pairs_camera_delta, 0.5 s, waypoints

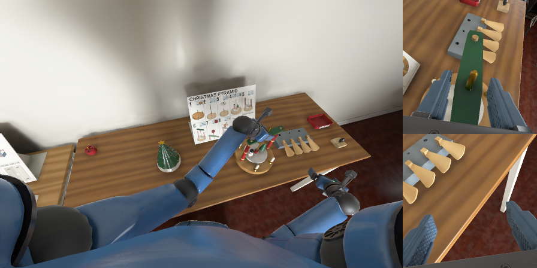R 584 204 731, 38 -16 91, 87 40 -29, 94. L 308 -5 715, 70 11 71, 42 74 -53, 49. Base. Head 3 54. Camera 826, 0 -58 -81

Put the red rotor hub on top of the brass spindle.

R: position x=+0 y=+0 z=+0 | L: position x=-62 y=-10 z=-27 rotation rx=+0.1 ry=-1.4 rz=-2.1
